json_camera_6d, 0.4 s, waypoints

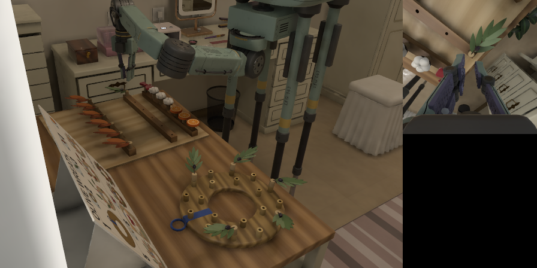R -285 -228 1399, -5 86 52, -95 -19 23, 17. Base. Camera 672, 5 -85 -52
{"arm": {"position": [-0.285, -0.228, 1.399], "rotation": [-0.295, 0.481, -0.825, -0.954, -0.193, 0.229], "gripper": 0.017}, "base": [0.000, 0.000, 0.000]}

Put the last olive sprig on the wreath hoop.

{"arm": {"position": [-0.287, -0.225, 1.405], "rotation": [-0.338, 0.473, -0.814, -0.940, -0.221, 0.262], "gripper": 0.017}, "base": [0.000, 0.000, 0.000]}
